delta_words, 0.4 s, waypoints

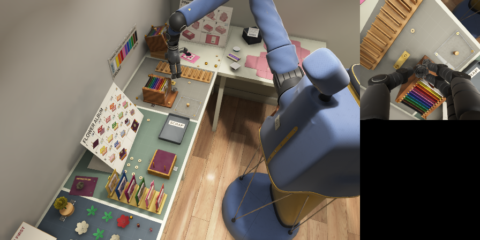R -30 1053 1195, 1 100 -2, 32 -2 -95, 30, tips 0 -26 176, 15 27 178, -15 26 178. Base. Camera 1204, 1 78 62, 100 -1 0

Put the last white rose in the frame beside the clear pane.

R left 9 down 19 near 90 tipnear 1 cw 21 tipright 1 close 15t500503499i500498499m500498500 B500500500
